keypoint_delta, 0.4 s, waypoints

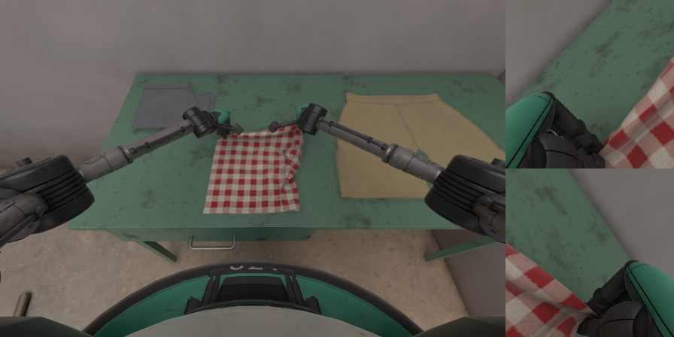R 178 572 534, 25 96 15, -6 -14 99, 0, tips 14 43 125, 22 50 126, 4 49 126, -13 48 122, -28 50 109. L -97 594 531, 4 99 13, -23 13 -96, 0, tips 15 -37 126, 21 -51 126, 5 -51 126, -12 -47 122, -27 -49 109. Base. Head 0 56. Camera 1425, 0 84 54, 100 0 0

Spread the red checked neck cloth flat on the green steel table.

R500500499502505460498494540t501475499i499524500m500524499r500527500l500525500 L500501502501499497501500497t503475491i499510496m500506497r500500500l499499500 E499499
